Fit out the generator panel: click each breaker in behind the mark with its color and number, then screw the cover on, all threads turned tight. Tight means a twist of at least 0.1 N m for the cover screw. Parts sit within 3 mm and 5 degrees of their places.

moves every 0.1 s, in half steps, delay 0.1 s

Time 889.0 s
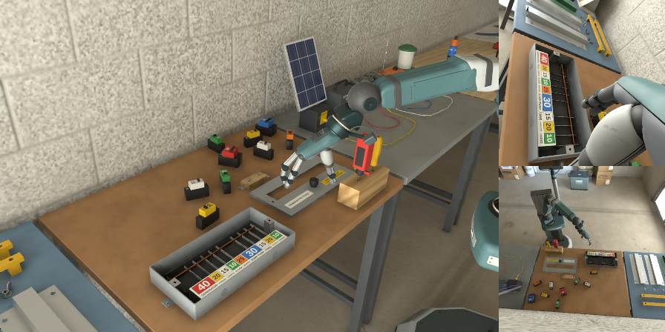C530 R540639472500600500401500486096t515488623i521606624m504606625e655576493

hold
R500494500
R500480500e500482500
R500464500e500464500
R500452500e500456500
R500452500e500458500
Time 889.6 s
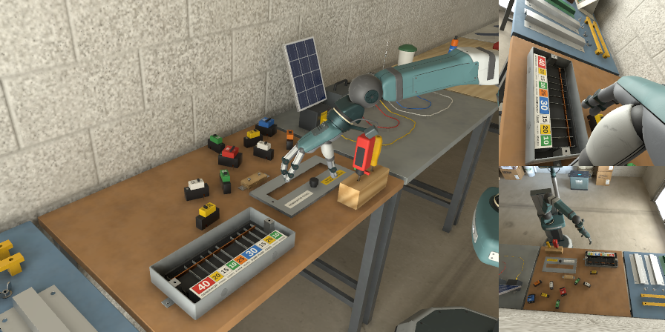C530 R540633472500600500401500486096t515488623i521606624m504606625e655573493

R500454500e500458500
R501460502e500458500
R501472502e500460500
R500488500e498476499
hold
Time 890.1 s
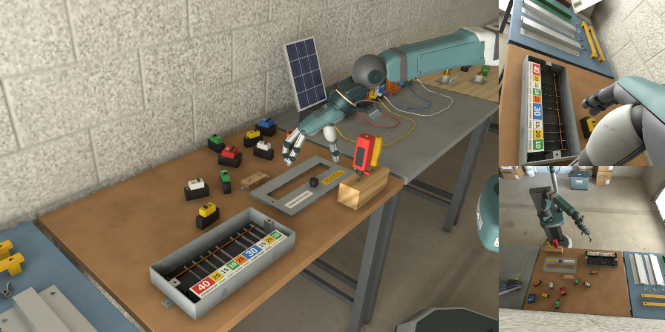C530 R540623472500600500401500486096t515488623i521606624m504606625e655561493

hold
hold
hold
R516470530492518491500
R533442558482540482500
R544424576477552479500
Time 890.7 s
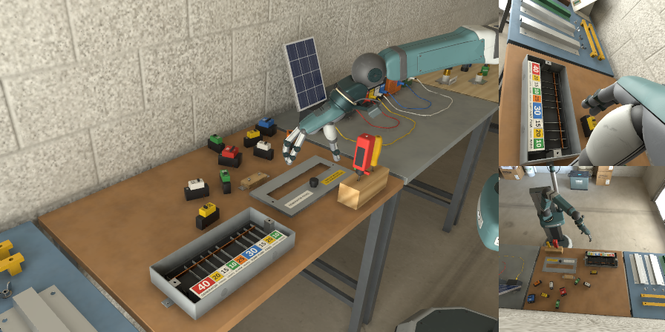C530 R541621474503600497400502491096t515488623i521606624m504606625e656560494

R548418583476558476500
R549416588476564474500
R551414593478566475500
R551414593480566477500
R552414591480568477500
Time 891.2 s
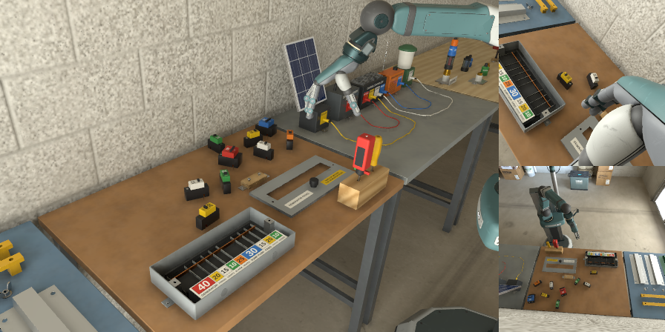C530 R554599494514594470412526541096t515488623i521606624m504606625e661557499

R555416589482568478500
R553420589484568478500
R548428577485560481500
R538444560490548484500
R521470535495526490500
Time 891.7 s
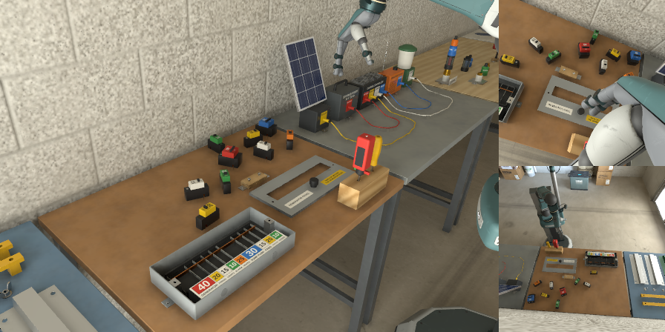C530 R566579514506586450452547574096t515488623i521606624m504606625e659558506

R509490513497508495500
R501500502
hold
R498500501500504500500
R489500503496520505500
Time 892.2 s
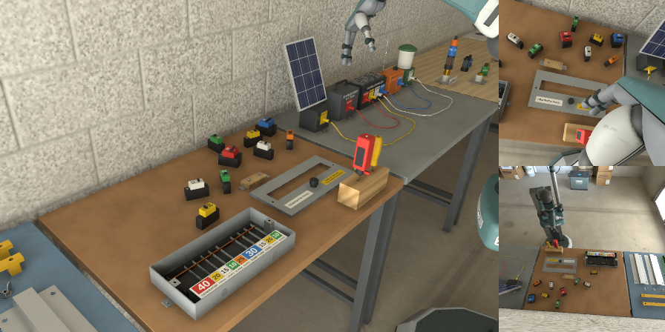C530 R570573520503584446468552579096t515488623i521606624m504606625e656560508

R480500504495540509500
R473500506492554512500
R467502507489562516500
R465502506487564515500
R465502506485564516500
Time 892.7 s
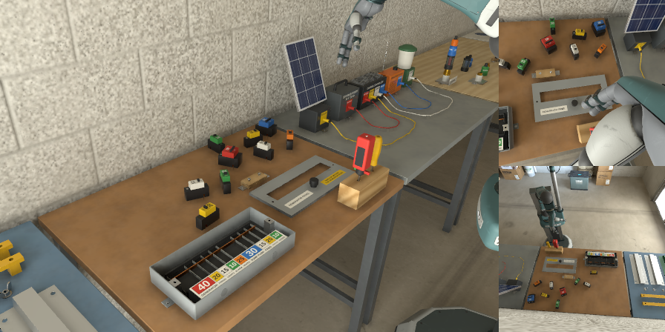C530 R563573521474579445495556583096t515488623i521606624m504606625e658559507

R465502506483564516500
R465502506482564518500
R463502506480562517500
R463502504478560516500
R468502503481552515500
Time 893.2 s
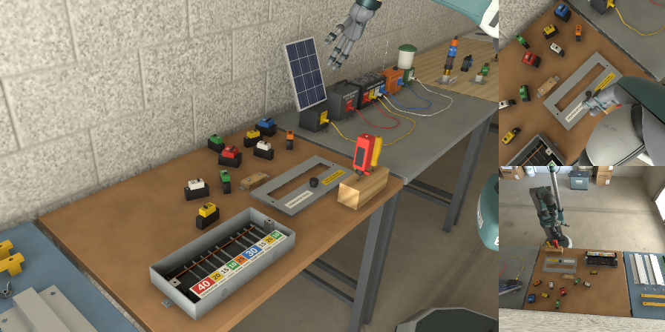C530 R553573523438566458528569567096t515488623i521606624m504606625e659558506

R476502503484540512500
R487502502492522506500
hold
R500500500
hold
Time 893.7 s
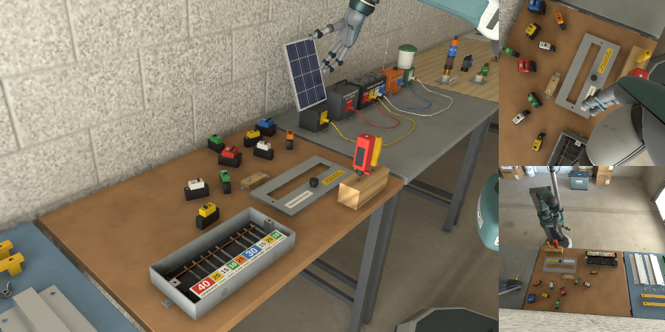C530 R546573524420555476541580545096t515488623i521606624m504606625e658559505

R500500500500500500500
R500500500
R517500513500502500500
R546500535500508500500
R573498555499514502500
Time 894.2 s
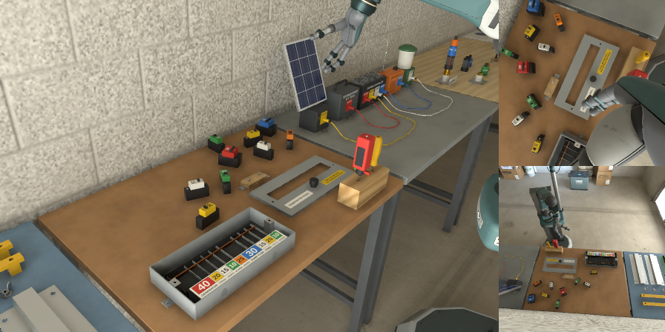C530 R548574526420555477541580544096t515488623i521606624m504606625e659558505

R588498568500518500500
R595500574500520500500
R596500577500522500500
R590500569501520498500
R572500559501518498500
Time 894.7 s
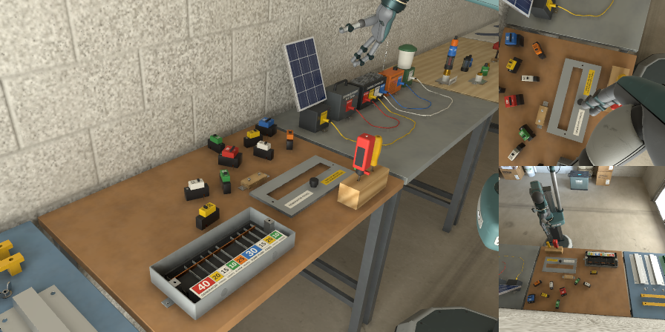C530 R569573542416554490547580537096t515488623i521606624m504606625e680552504

R546500541501512498500
R523500521501506498500
hold
hold
hold
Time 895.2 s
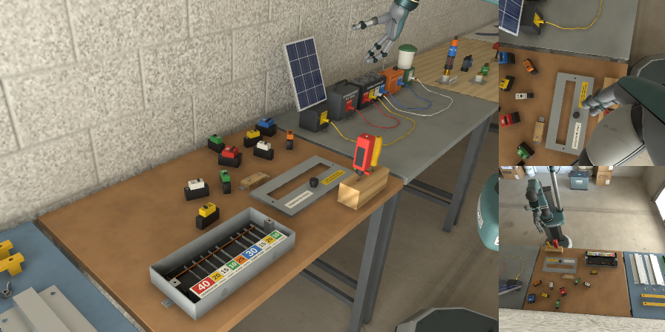C530 R580573551416554497550580533096t515488623i521606624m504606625e686551502

R499500502
hold
R499500502
hold
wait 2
B499500503
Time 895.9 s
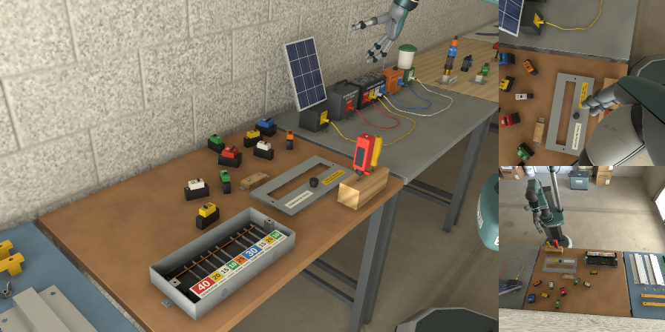C530 R580573551416554498551580533096t515488623i521606624m504606625e686551502

B496500510
B491500522
R501498498500500500500 B486500534
B481499545
R501500498 B477499554
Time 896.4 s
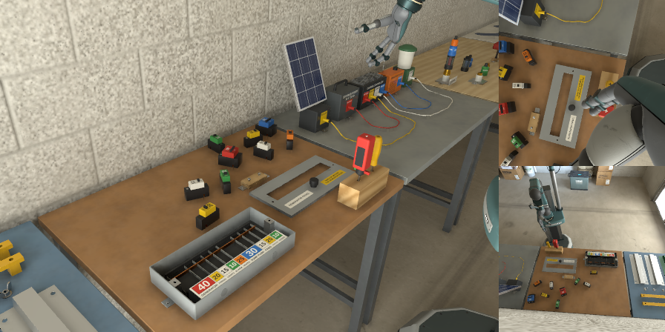C530 R580573540417554491548580537096t515488623i521606624m504606625e688551500

B474499561
B472498567
B469498574
B468498576
B467498578
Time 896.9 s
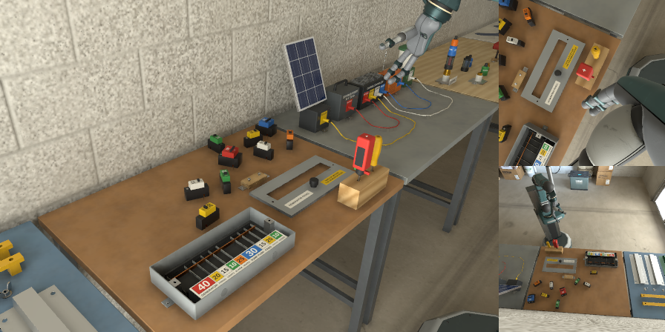C530 R586574501421554471537580547096t515488623i521606624m504606625e701551490

R500500500 B467497579
B467497578
B469498572
B471498567
B474498561
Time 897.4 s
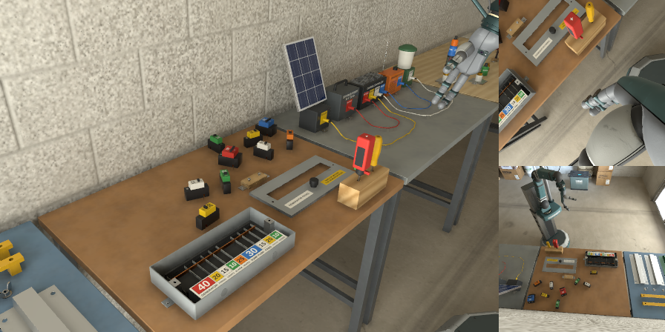C530 R603573464432554451524580556096t515488623i521606624m504606625e718551483

B477498554
B481499544
R498500501 B486499533
R498500501 B490499523
B495499512
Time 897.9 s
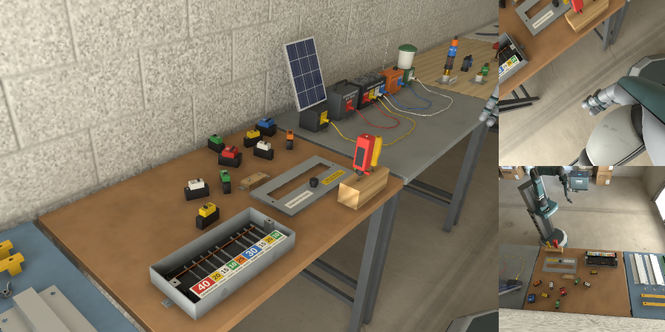C530 R622573441442554439512580559096t515488623i521606624m504606625e731551481

R499500502 B501499504
B507499500
B514499501
B522500502
B529500503
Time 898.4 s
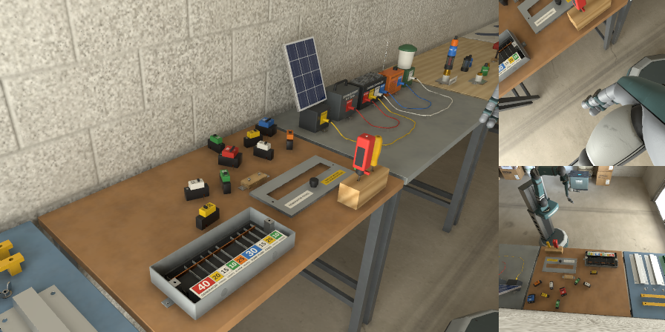C530 R620573439443554438512580559096t515488623i521606624m504606625e729551481

B535500503
B541500502
B547500502
B553500502
B558500501
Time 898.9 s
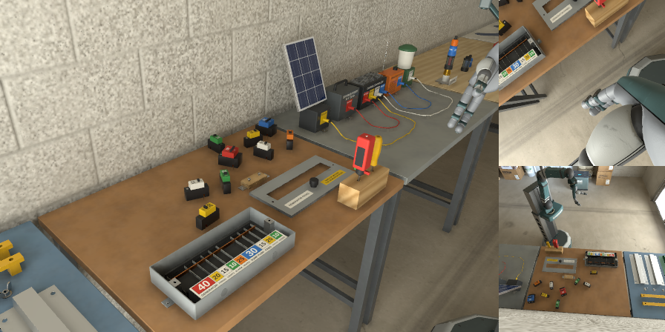C530 R599573432443554438512580559096t515488623i521606624m504606625e710551474

B562500501
B565500501
B568500501
B570500500
B571500500
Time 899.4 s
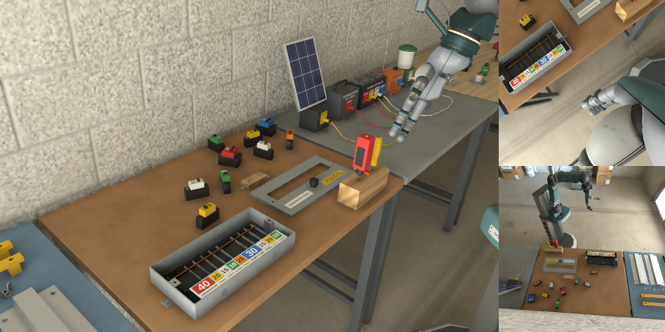C530 R569573421443554438512580559096t515488623i521606624m504606625e678551463

B573500500
B572500500
B572500500
B570500500
B569500500
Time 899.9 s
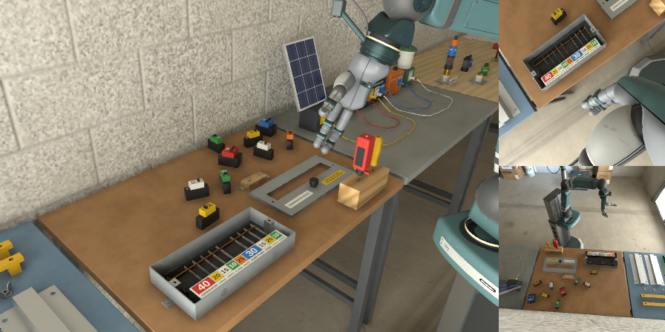C530 R529573408443554438512580559096t515488623i521606624m504606625e641551450

B566500500
B562500500
B558500500
B553500500
B548500500
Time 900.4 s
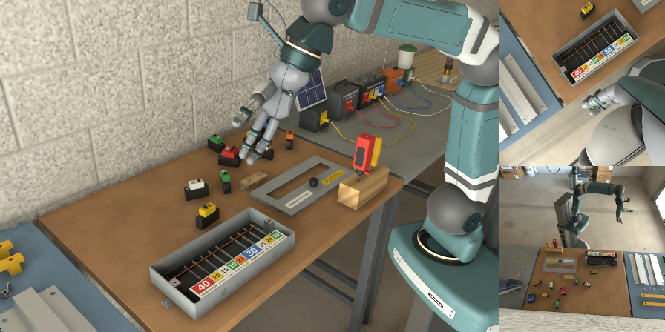C530 R499573397443554438512580559096t515488623i521606624m504606625e608551439

B543500500
B536500500
B530500499
B523500499
B516500500
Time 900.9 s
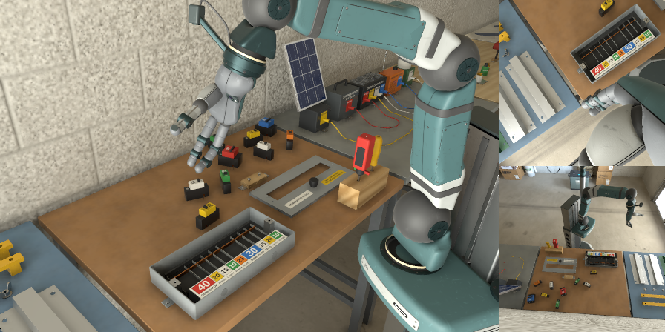C530 R477573390443554439512580559096t515488623i521606624m504606625e588551432

B509500500
B503500497
B500500488
B499500476
R498500501 B500500464
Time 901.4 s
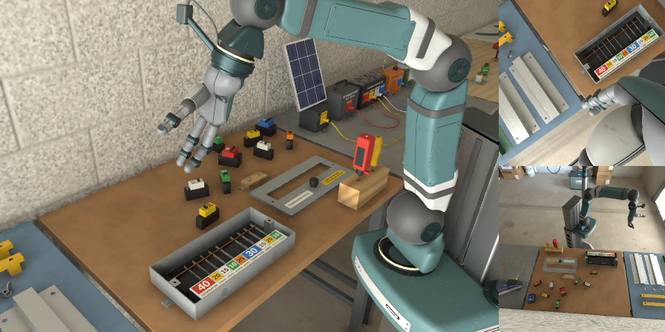C530 R474573391442554439513580559096t515488623i521606624m504606625e583551430

B500500453
R499500502 B500500444
B500500436
B500500430
R499500502500502500500 B500500425
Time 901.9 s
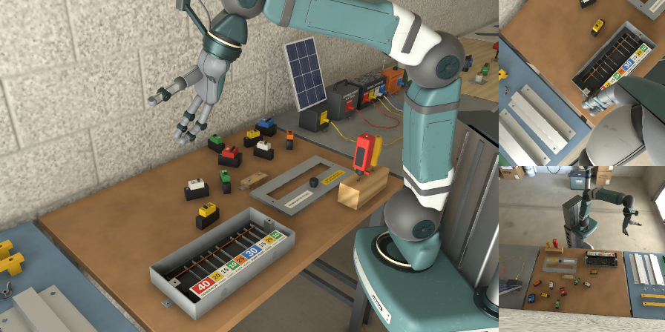C530 R467573419431554452524580555096t515488623i521606624m504606625e582551434

R499500502 B500500423
B500500422
R500500500500500500500 B499500424
B499500427
B500500432
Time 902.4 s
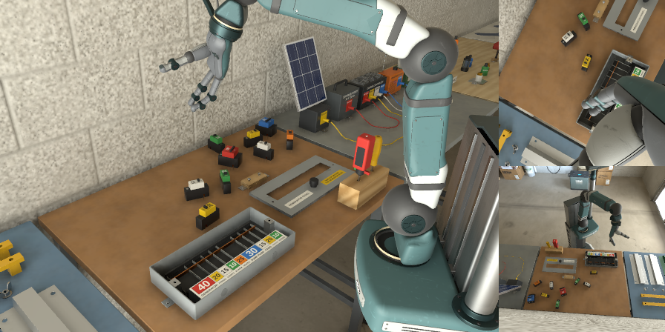C530 R467573459420554474540580546096t515488623i521606624m504606625e582551441

B500500439
B500500448
B500500458
R501500498 B500500469
B500500482
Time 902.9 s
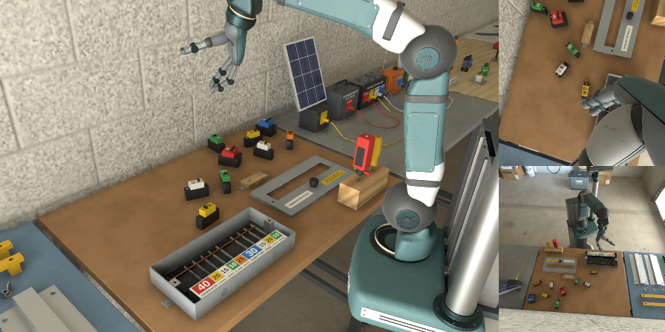C530 R474573485417554490547580537096t515488623i521606624m504606625e584551446

B500500493
R500500500
R498500499
hold
hold
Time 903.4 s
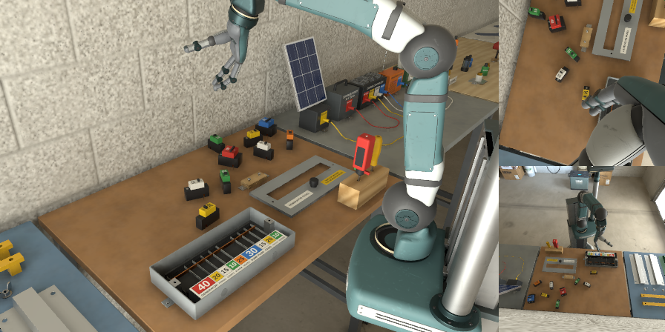C530 R475573489416554493549580536096t515488623i521606624m504606625e584551447

hold
R515522532506496500500t500507501i500494501m500493500
R532546566513492498500t500512501i500488501m500488500
R544562589516490496500t500513501i500486501m500488500
R549568600518490495500t500512500i500489500m500488500
R552572605519490493500t500511500i500490500m500488500
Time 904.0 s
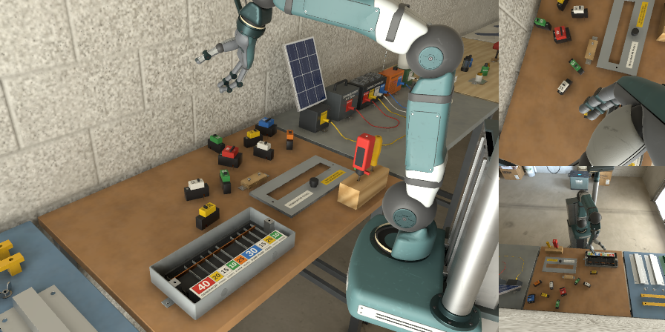C530 R480582500417556492547576544081t515499624i521594626m504596625e587551446

R555572610519490493500t500512500i500494500m500496500
R556572611521488492500t500505500m500497500
R556572611520488489500t501513499i500492499m500495499
R556572611520488489500t502527495i500482498m500488498
R556572611521486487500t500497500i500501500m500498500
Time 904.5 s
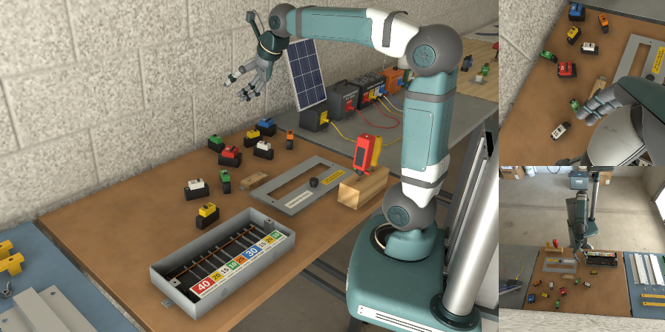C530 R493601527422563494547563562055t515514624i521583625m504585625e586551448

R556574611519486487500t499488501
R555572610519486485500m500505501
R555572608519484485500i500503500
R557572609520482483500
R557572609518482482500
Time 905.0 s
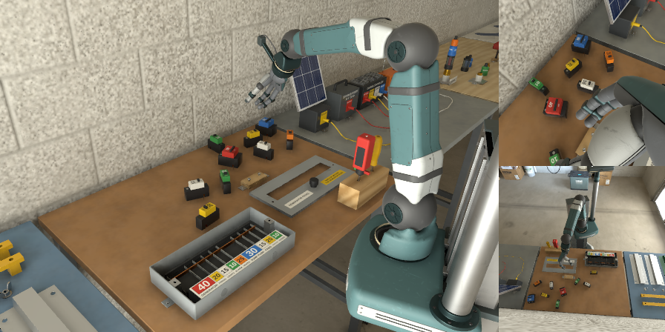C530 R507621555432573495543546578057t515511624i521583625m504583625e580553461

R555572610518482482500
R555572610516480480500
R555574608516478480500
R554572606516478480500
R551572607517478478500
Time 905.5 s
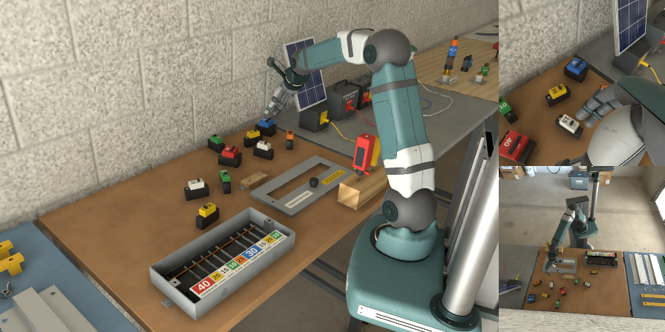C530 R521641584447585496534526590057t515511624i521583625m504583625e575562481

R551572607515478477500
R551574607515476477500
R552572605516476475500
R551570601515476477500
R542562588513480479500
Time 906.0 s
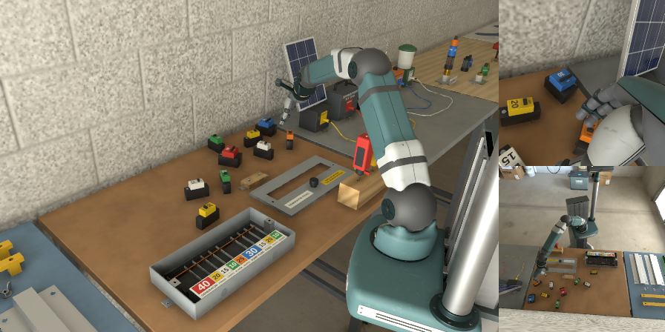C530 R533658609464593497519510598058t515511624i521583625m504583625e574579504

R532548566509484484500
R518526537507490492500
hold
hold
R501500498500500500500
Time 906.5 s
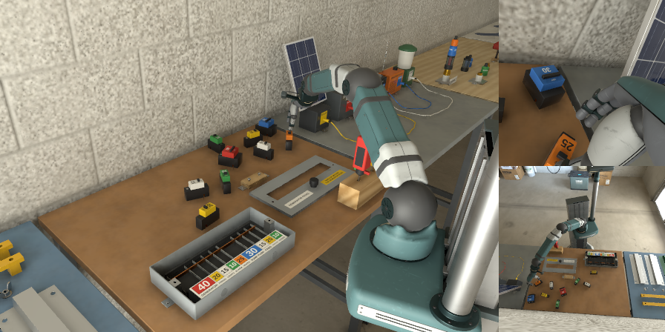C530 R542671626478598501505500600058t515511624i521583625m504583625e575593515

R500500500
hold
R509484492494502498500
R522456475486502498500
R535428460476504495500
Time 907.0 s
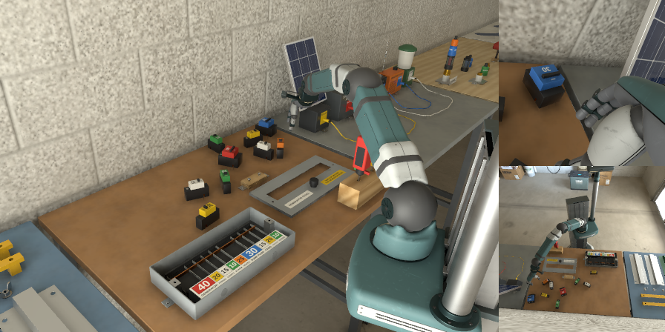C530 R542670626478598500505501600058t515511624i521583625m504583625e575592514

R542412450471504493500
R547406447467506492500
R550402446464506493500
R544410451468506495500
R537430461475504494500
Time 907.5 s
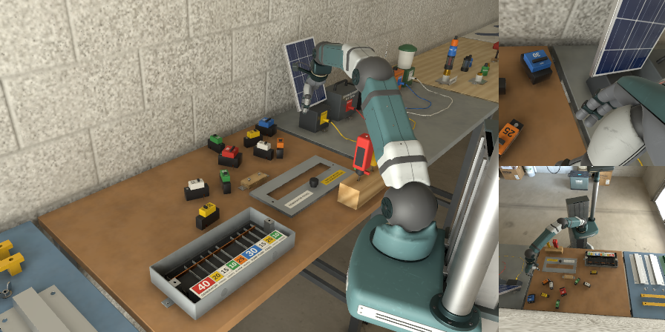C530 R554647612483595475511527596058t515511624i521583625m504583625e579584509

R525454474482502497500
R510480488
R503496497
hold
R500500500
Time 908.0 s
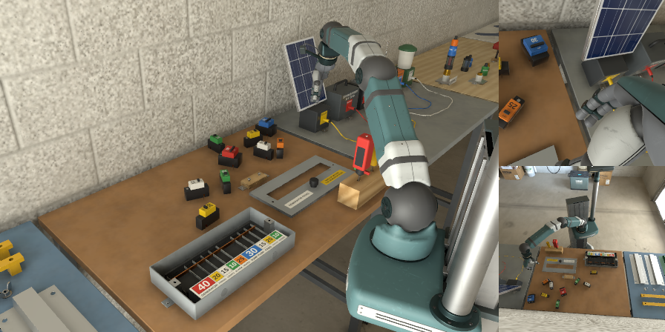C530 R559636605485592464513538591058t515511624i521583625m504583625e581583510

hold
R496504501
R477528501510500503500
R455556503521498506500
R437576502529496509500
R428590503533496510500
